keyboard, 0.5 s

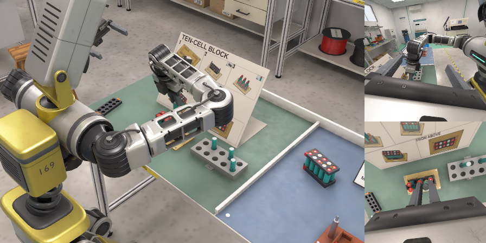R -23 832 1171, 22 95 21, 71 -1 -70, 17. L -229 626 1198, 75 7 -66, -64 33 -70, 110. Base. Camera 996, 0 62 78, 100 0 0

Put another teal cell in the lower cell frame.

R> a30 f8 w33 x17
